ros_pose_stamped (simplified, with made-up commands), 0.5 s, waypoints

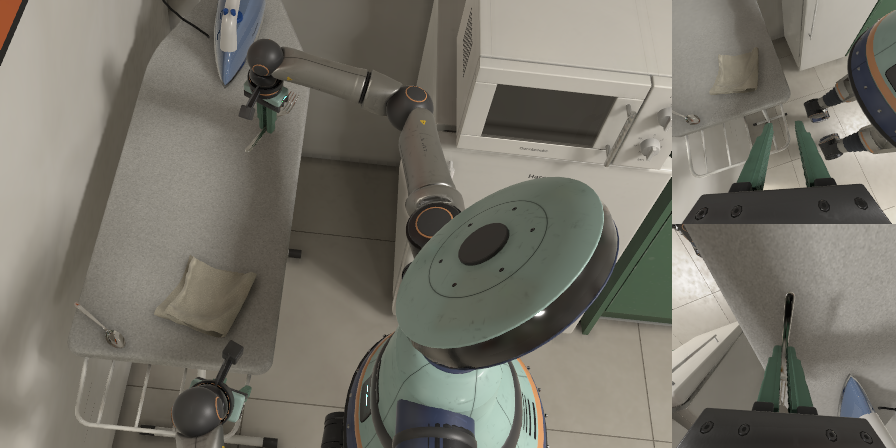R 384 -606 952, 0 -13 -99, 91 -42 5, 7. L 359 14 1022, -11 -54 -84, -97 23 -2, 32. Camera 236 572 2326, -1 -57 -82, -99 -8 7
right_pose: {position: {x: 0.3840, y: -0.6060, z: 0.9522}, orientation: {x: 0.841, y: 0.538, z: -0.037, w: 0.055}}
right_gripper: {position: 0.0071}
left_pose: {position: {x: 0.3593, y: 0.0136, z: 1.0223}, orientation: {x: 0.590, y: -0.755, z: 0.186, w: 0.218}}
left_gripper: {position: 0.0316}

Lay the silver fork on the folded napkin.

right_pose: {position: {x: 0.4010, y: -0.5006, z: 0.9572}, orientation: {x: 0.970, y: 0.240, z: -0.024, w: 0.012}}
right_gripper: {position: 0.0000}
